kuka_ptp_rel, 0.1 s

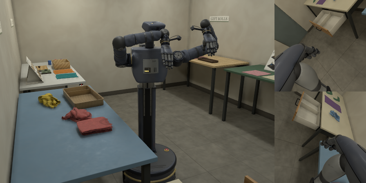R joints 119 8 -79 100 -96 101 -88, 438 72 415, 0 0 -100, 100 0 0, 96, tips 15 -12 123, 21 106 124, 4 106 125, -13 107 122, -28 104 102. L joints 41 107 12 121 112 -94 33, 322 372 472, 0 0 -100, -100 0 0, 96, tips 15 12 123, 21 -106 124, 4 -106 125, -13 -107 122, -28 -104 102. Torso joints 694. Base. Camera 1984 -293 724, -95 9 -30, 10 99 -1

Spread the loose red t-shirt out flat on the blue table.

R: PTP_REL {A1 -0.07, A2 0.03, A3 -0.05, A4 -0.08, A5 -0.05, A6 -0.06, A7 -0.11}
L: PTP_REL {A1 -0.31, A2 0.13, A3 0.08, A4 -0.05, A5 0.00, A6 0.21, A7 -0.03}
SET_base({forward 21.8, left -0.2, turn_left -1.14})
